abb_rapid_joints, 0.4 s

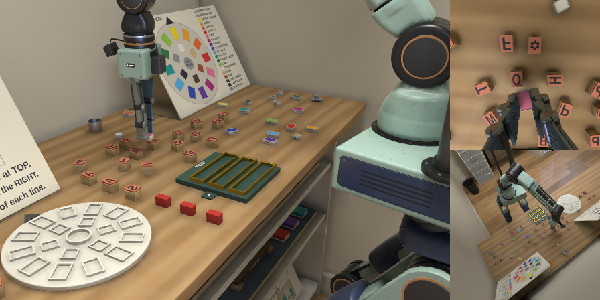R joints -14 39 16 89 -12 53 7, 532 229 73, 1 0 -100, 45 -89 0, 18. Torso joints 302. Base. Camera -229 817 435, 61 -69 -40, -75 -66 0
MoveAbsJ [-13.7,39.2,15.5,89.1,-12.4,52.8,6.6], vmax, fine, tool0;
g_MoveTo 18.1;
Set_torso [302.4];
Set_base [0.0,0.0,0.0];

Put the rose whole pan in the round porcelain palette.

MoveAbsJ [-20.0,36.6,19.7,94.9,-14.6,50.9,4.0], vmax, fine, tool0;
g_MoveTo 12.3;
Set_base [-0.1,-0.2,0.0];
